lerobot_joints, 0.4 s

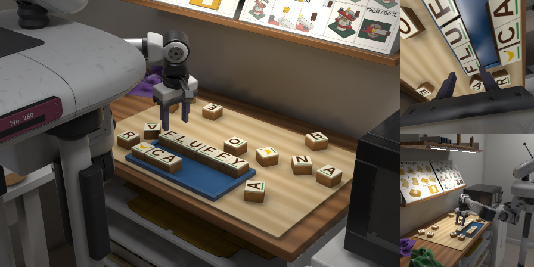R joints -77 107 79 122 79 91 56, 644 114 939, 11 13 -98, -97 23 -8, 54. Torso joints 552. Base. Camera -408 -843 1624, 69 57 -45, 64 -77 0
{"j1.pos": -77.1, "j2.pos": 107.3, "j3.pos": 78.6, "j4.pos": 122.4, "j5.pos": 79.3, "j6.pos": 91.3, "j7.pos": 56.1, "grip.pos": 49, "t1.pos": 552.0, "forward.pos": 0.0, "left.pos": 0.0, "turn_left.pos": 0.0}

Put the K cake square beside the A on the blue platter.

{"j1.pos": -71.0, "j2.pos": 107.4, "j3.pos": 85.2, "j4.pos": 107.2, "j5.pos": 91.2, "j6.pos": 88.4, "j7.pos": 75.9, "grip.pos": 49, "t1.pos": 552.0, "forward.pos": -0.2, "left.pos": 0.0, "turn_left.pos": 0.0}
